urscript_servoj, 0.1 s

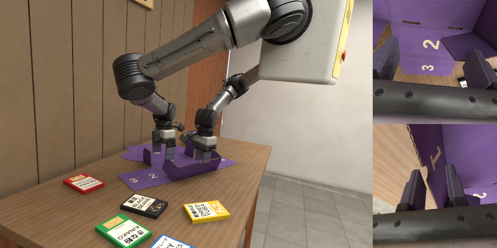R joints 58 18 -111 104 51 -71 25, 326 -19 83, 0 0 -100, 96 -29 0, 31. L joints 61 23 -101 88 64 -69 -37, 459 79 97, -3 1 -100, -95 32 3, 94. Torso joints 503. Base. Camera -136 803 424, 55 -81 -21, -82 -57 8
servoj([1.0184, 0.3126, -1.9356, 1.8107, 0.8949, -1.2401, 0.4437]) # right
rq_move(170) # right
servoj([1.0666, 0.4046, -1.7599, 1.5328, 1.1215, -1.2113, -0.6405]) # left
rq_move(1) # left
set_torso([0.503])
set_base([0.000, 0.000, 0.0000])

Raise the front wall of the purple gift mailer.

servoj([0.9917, 0.3013, -1.9501, 1.7614, 0.8690, -1.2078, 0.4152]) # right
rq_move(147) # right
servoj([1.0628, 0.4060, -1.7623, 1.5335, 1.1102, -1.2036, -0.6354]) # left
